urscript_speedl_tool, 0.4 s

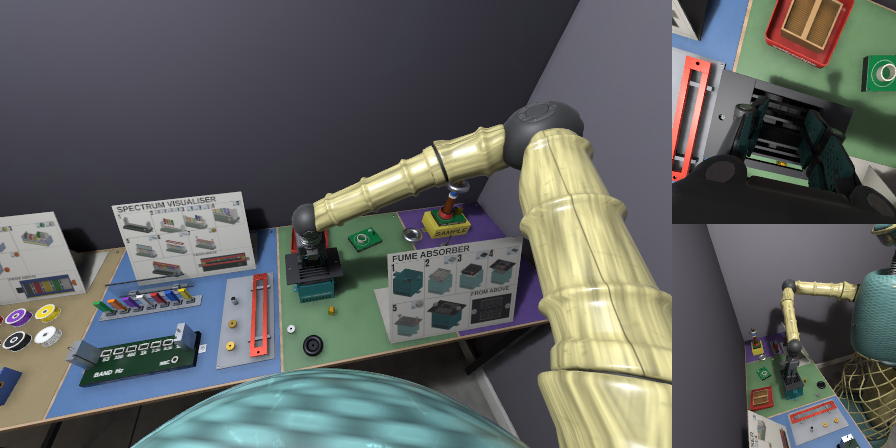R -78 685 513, -5 97 24, 98 0 18, 49. Base. Head 6 46. Camera 844, 0 72 70, 100 0 0

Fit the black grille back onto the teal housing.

speedl(in_tool([-0.003, -0.002, 0.007, -0.01, 0.00, 0.00]), a=5)
rq_move(166)
set_base([0.000, 0.000, 0.000])
set_head([0.00, 0.00])
